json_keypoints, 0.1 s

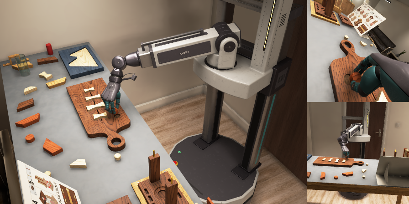R 568 -217 68, 1 3 -100, 92 40 2, 25, tips 15 27 122, 24 66 123, 6 67 123, -8 29 65, -17 31 57. Base. Camera 1156 814 1018, -50 -61 -61, -76 64 -2
{"arm": {"points": [567.7, -220.4, 188.0, 548.0, -225.8, 67.7, 588.7, -207.8, 68.5], "thumb": [15.2, 27.0, 121.7], "index": [24.0, 65.8, 123.0], "middle": [5.5, 67.4, 122.6], "ring": [-8.1, 28.5, 65.2], "little": [-16.5, 31.0, 56.5]}, "base": [0.0, 0.0, 0.000]}

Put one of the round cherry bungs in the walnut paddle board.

{"arm": {"points": [562.8, -211.9, 177.6, 549.8, -214.3, 57.4, 577.3, -202.1, 57.9], "thumb": [17.0, 40.9, 117.7], "index": [22.7, 57.6, 121.3], "middle": [5.5, 60.0, 120.3], "ring": [-8.3, 28.5, 63.7], "little": [-15.9, 31.2, 57.2]}, "base": [-0.2, 0.1, 0.000]}
